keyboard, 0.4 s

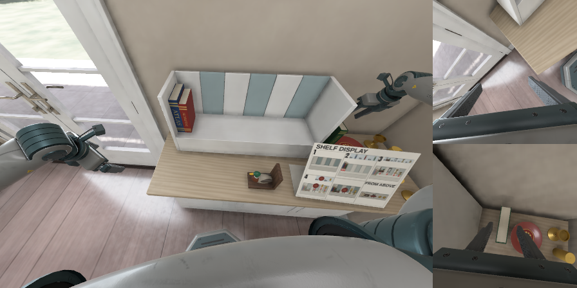R 711 518 589, 3 93 37, 100 0 -6, 66. L -433 489 305, -19 90 40, 76 39 -52, 128. Base. Camera 1522, 0 79 61, 100 0 0

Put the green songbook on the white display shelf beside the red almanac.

R> a1 f24 s2
